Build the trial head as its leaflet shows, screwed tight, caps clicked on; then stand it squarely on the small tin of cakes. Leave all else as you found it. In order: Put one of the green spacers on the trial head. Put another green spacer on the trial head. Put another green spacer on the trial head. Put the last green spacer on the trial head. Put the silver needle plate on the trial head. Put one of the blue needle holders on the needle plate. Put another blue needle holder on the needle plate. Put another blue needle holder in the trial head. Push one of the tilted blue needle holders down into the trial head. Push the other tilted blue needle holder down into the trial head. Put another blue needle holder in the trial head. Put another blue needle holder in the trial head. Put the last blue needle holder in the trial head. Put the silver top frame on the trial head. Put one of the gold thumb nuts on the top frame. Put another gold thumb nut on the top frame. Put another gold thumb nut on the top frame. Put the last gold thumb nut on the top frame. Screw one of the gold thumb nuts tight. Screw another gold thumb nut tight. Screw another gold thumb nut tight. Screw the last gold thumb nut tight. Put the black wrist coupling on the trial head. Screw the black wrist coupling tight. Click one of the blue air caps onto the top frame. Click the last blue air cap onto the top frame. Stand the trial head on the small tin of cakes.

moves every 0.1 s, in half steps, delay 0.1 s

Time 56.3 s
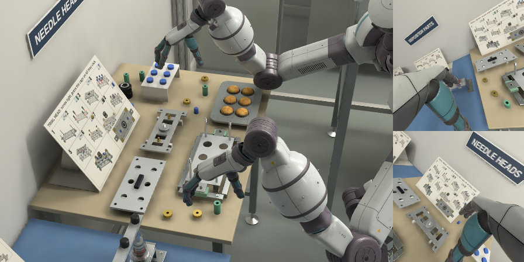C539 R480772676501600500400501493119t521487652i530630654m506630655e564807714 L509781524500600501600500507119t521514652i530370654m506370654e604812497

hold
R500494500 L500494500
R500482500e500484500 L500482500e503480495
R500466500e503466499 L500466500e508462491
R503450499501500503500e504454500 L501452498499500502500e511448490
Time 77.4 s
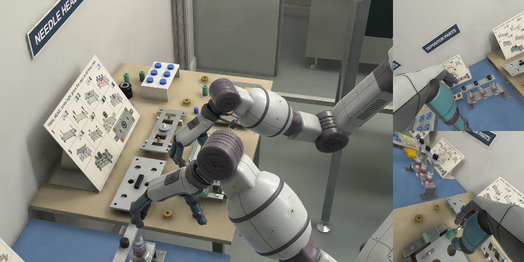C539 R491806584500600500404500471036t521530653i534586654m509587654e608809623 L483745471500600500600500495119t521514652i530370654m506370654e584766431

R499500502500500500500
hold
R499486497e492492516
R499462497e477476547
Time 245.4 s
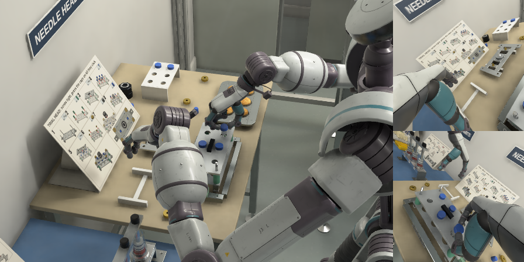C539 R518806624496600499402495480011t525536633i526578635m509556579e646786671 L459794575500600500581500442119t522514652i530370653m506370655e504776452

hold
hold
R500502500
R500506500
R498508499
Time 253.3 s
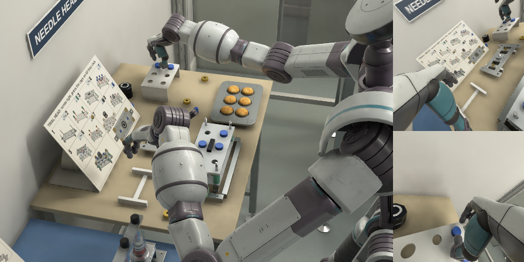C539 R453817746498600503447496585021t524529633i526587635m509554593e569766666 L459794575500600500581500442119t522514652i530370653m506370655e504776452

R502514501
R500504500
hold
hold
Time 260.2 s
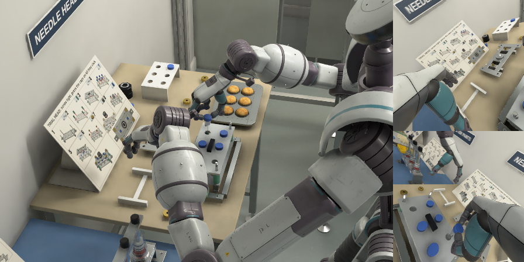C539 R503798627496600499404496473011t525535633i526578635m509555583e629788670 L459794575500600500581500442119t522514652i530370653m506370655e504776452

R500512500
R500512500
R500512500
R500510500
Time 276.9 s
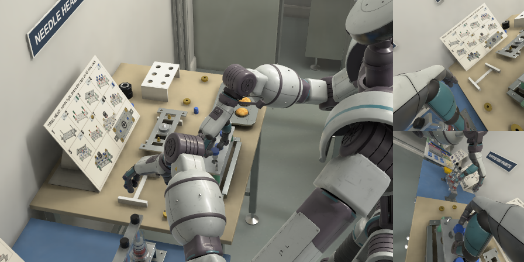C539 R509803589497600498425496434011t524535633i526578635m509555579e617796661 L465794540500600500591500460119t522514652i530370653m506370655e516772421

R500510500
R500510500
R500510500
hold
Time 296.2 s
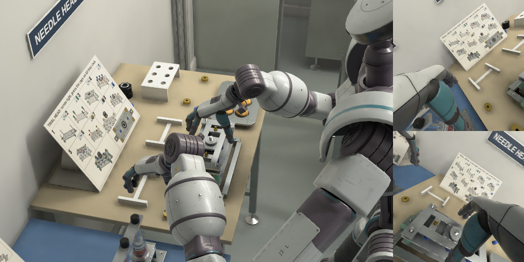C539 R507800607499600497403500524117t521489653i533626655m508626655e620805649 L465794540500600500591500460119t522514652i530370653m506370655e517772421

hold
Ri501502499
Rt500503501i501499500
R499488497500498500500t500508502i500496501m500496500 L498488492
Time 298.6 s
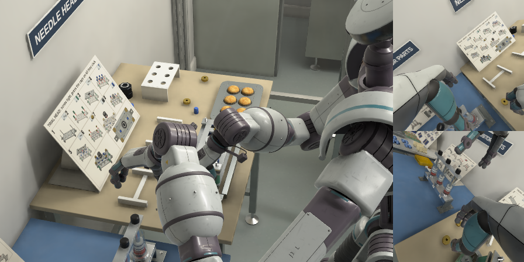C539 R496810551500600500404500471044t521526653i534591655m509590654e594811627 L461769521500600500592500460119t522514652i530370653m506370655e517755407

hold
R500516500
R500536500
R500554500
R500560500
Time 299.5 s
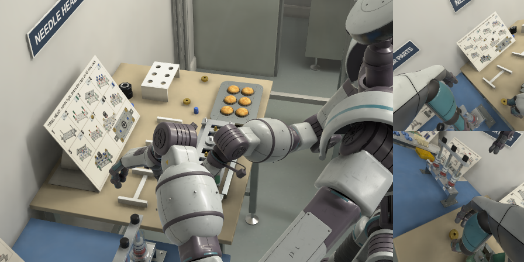C539 R496825551500600500404500471044t521526653i534591655m509590654e602813627 L461769521500600500592500460119t522514652i530370653m506370655e517755407

R500518500
hold
R500500500
hold
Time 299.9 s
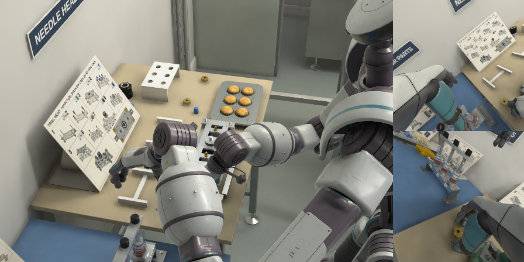C539 R496831551500600500404500471044t521526653i534591655m509590654e605814627 L461769521500600500592500460119t522514652i530370653m506370655e517755407

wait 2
R500502500t500502500i500497500m500498500
Rt500505500i500494500m500495500
Rt500508500i500491500m500492500
Rt500511500i500490500m500490500
Rt500511500i500489500m500489500
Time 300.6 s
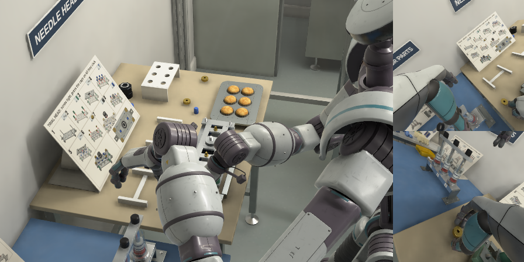C539 R496831551500600500404500471036t521529653i534585655m509585654e605814627 L461769521500600500592500460119t522514652i530370653m506370655e517755407

Rt500511500i500494500m500489500
Rt500498500i500498500m500495500
Rt501505498i499496498m500499498
R500502500t501511496i499493497m499497497
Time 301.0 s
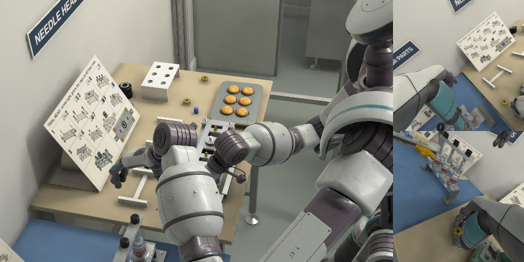C539 R496831551500600499404500471022t521535654i534577656m509576656e605814627 L461769521500600500592500460119t522514652i530370653m506370655e517755407

Rt502517495i499492497m499496497
Rt501515496i499493498
Rm500495498
R500502500i498492498
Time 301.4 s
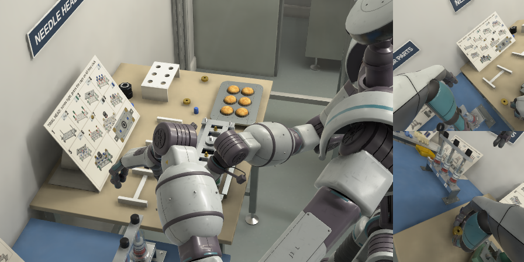C539 R496831551500600500404500471020t521536653i534577655m508576654e605814627 L461769521500600500592500460119t522514652i530370653m506370655e517755407

hold
hold
R500482500
R499458502
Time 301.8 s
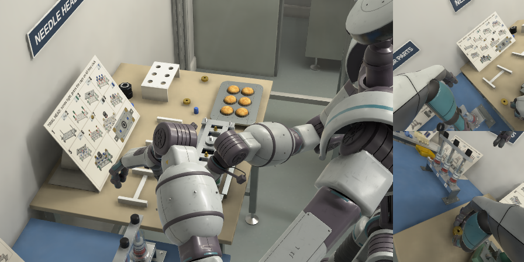C539 R496831551500600499404500471020t521537653i534577655m509576654e605814627 L461769521500600500592500460119t522514652i530370653m506370655e517755407

R496438514
R495430530
R494432551
R489432565
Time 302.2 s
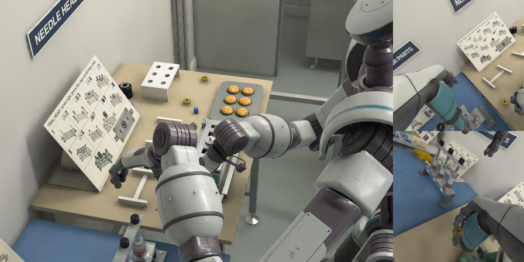C539 R495820554500600500404499471020t521536653i534577655m509576654e600812629 L461769521500600500592500460119t522514652i530370653m506370655e517755407

R488434571
R487434572
R488436571
R489436569
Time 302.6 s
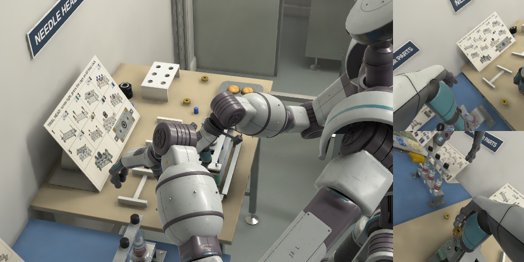C539 R493805569500600499404499471020t521536653i534577655m509576654e596806639 L461769521500600500592500460119t522514652i530370653m506370655e517755407

R490446563
R491460554
R493492533
R497518512
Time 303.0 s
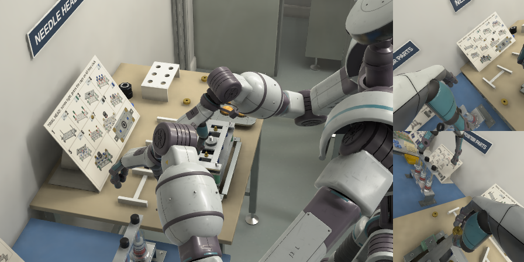C539 R490794582500600499404500471020t521536653i534577655m509576654e593800647 L461769521500600500592500460119t522514652i530370653m506370655e517755407

R501520503
R500506500
hold
hold
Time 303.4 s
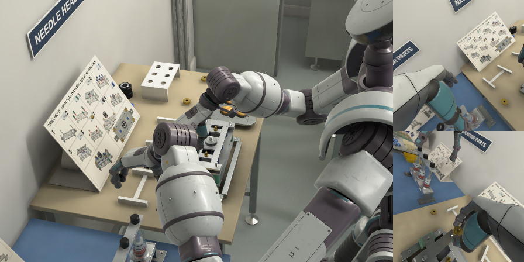C539 R490796584500600500404500471020t521536653i534577655m509576654e595800648 L461769521500600500592500460119t522514652i530370653m506370655e517755407

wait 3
R500502500
R502506501
R502508501
R502510501
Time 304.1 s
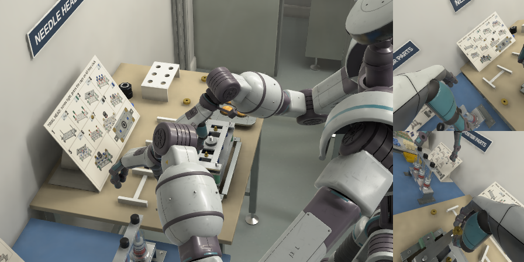C539 R490797584500600500404500471020t521536653i534577655m509576654e596800648 L461769521500600500592500460119t522514652i530370653m506370655e517755407

R502510501
R500510500
R500510500
R501512498
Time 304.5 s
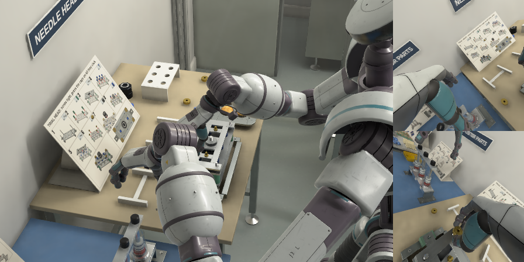C539 R490799584500600500404500471020t521536653i534577655m509576654e597801648 L461769521500600500592500460119t522514652i530370653m506370655e517755407

R500500500
hold
R498500499
hold
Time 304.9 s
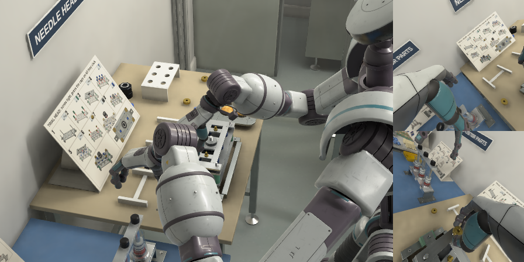C539 R490799584500600499404500471020t521537653i534577655m509576654e597801648 L461770521500600500592500460119t522514652i530370653m506370655e517755407

hold
hold
hold
R500502500
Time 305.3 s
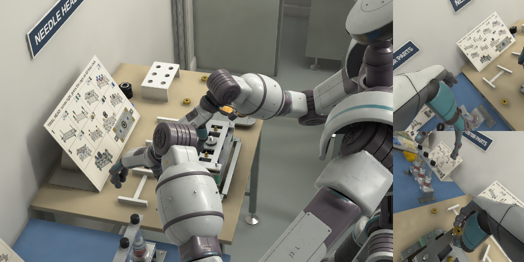C539 R490799584500600500404500471020t521537653i534577655m509576654e597801647 L461769521500600500592500460119t522514652i530370653m506370655e517755407

hold
R501504498
hold
hold
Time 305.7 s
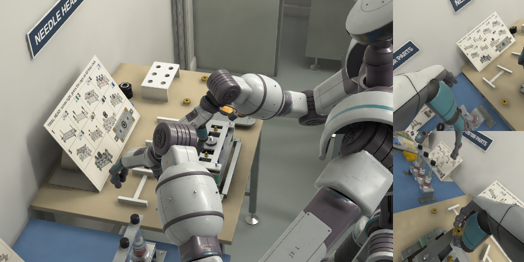C539 R490799584500600499404500471020t521537653i534577655m509576654e597801647 L461769521500600500592500460119t522514652i530370653m506370655e517755407

hold
R499498502
R501498503
R501500503t501513497i499491497m500496499
R499502502
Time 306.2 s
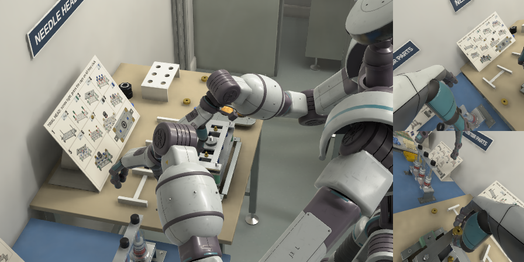C539 R490799584500600499404500471020t521537653i534577655m509576654e597801647 L461769521500600500592500460119t522514652i530370653m506370655e517755407

R499504502
R500504500
R503502499
R501502498
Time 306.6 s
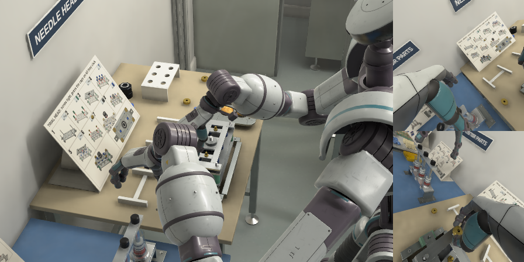C539 R490799584500600499404500471019t521537653i535576655m509576654e597801647 L461769521500600500592500460119t522514652i530370653m506370655e517755407

R502500501
R503498499
R501500498
R500502500
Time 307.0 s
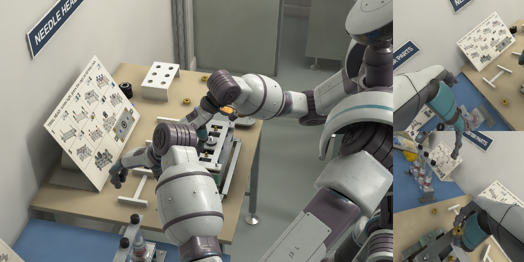C539 R490799584500600499404500471019t521537653i535577655m509577654e598801647 L461769521500600500592500460119t522514652i530370653m506370655e517755407

R500504500
R500504500
R500504500 L500500500
R500504500
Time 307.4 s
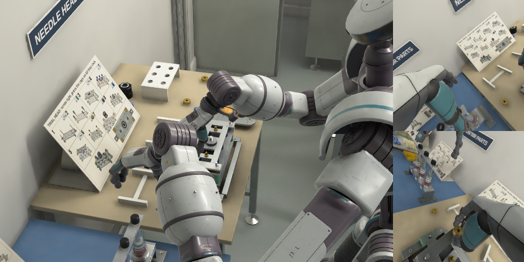C539 R490800584500600499404500471019t521537653i535577655m509577654e598801647 L461769521500600500592500460119t522514652i530370653m506370655e517755407

R500504500
R500504500
R500504500
R500504500
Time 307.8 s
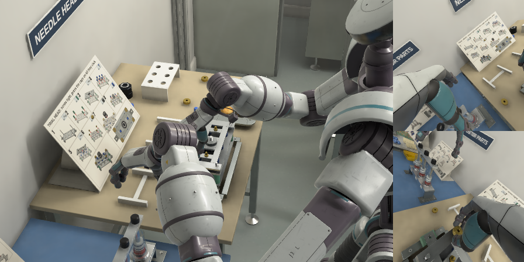C539 R490801584500600499404500471019t521537653i535577655m509577654e598801647 L461769521500600500592500460119t522514652i530370653m506370655e517755407

R500504500
R500504500t502512497i497490497m500494498
R502504501
R502504501
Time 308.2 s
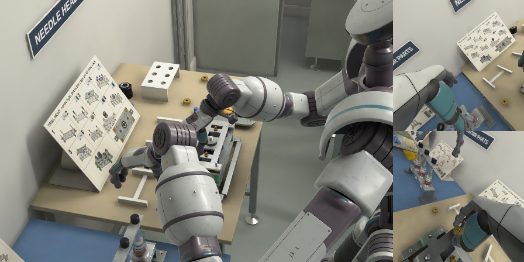C539 R490802584500600499404500471019t521537653i534577655m509576654e599802647 L461769521500600500592500460119t522514652i530370653m506370655e517755407

hold
R500506500
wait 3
R502504501502498501500
R500504500
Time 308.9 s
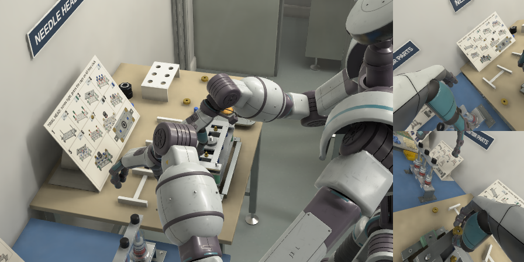C539 R490802584500600499404500471019t521537653i534577655m509576654e599802647 L461769521500600500592500460119t522514652i530370653m506370655e517755407

R500504500500500500500
hold
hold
R500500500
hold
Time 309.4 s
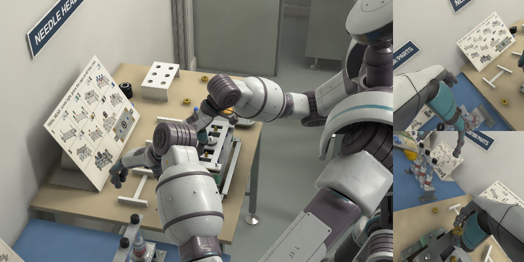C539 R490802584499600500404499470019t521537653i534577655m509576654e599802647 L461769521500600500592500460119t522514652i530370653m506370655e517755407

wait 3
Rt501508498i499494498m500497498
Rt500502500i500499500m500499500
Rt500499500i500501500m500501500
hold
Rt500499500i500501500m500501500
Rm500501500
Rt500496500i500504500m500504500
Rt501492500i499510500m500510500
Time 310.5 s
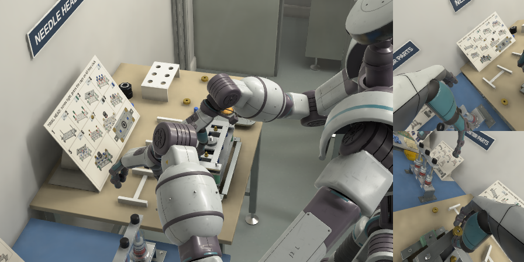C539 R490802584499600500404499471024t521534653i534579655m509578654e599802647 L461769521500600500592500460119t522514652i530370653m506370655e517755407

Rt501493500m500510500
Rt501497500i500505500m500506500
Rt500501500m500501500
Ri500499500
Rt500501500
R500498500
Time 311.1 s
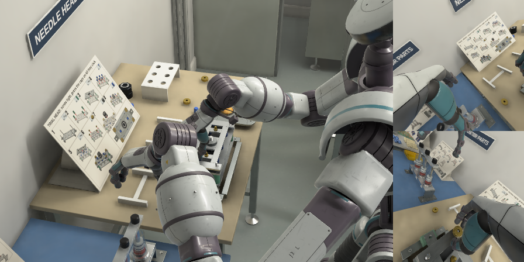C539 R490802584499600500404499471039t521529653i534588655m509588654e599802647 L461769521500600500592500460119t522514652i530370653m506370655e517755407

R500496500
R500494500
R500488500
R500468500
